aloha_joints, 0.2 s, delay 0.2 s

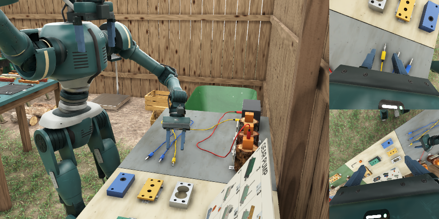R joints 142 44 -106 101 -50 104 -123, 371 -198 501, 0 0 -100, 0 100 0, 110. L joints 39 40 -61 101 -118 55 -17, 466 86 67, 24 -51 -82, -90 -43 0, 47. Torso joints 469. Base. Camera 1039 -828 626, -53 78 -35, 83 56 -1
[0.679, 0.699, -1.061, 1.755, -2.063, 0.968, -0.298, 0.42, 2.477, 0.770, -1.856, 1.767, -0.875, 1.808, -2.153, 1.00, 0.469, 0.000, 0.000, 0.000]

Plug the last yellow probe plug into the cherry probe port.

[0.625, 0.673, -1.081, 1.696, -2.118, 0.897, -0.298, 0.29, 2.477, 0.770, -1.856, 1.767, -0.875, 1.808, -2.153, 1.00, 0.469, 0.000, 0.000, 0.000]
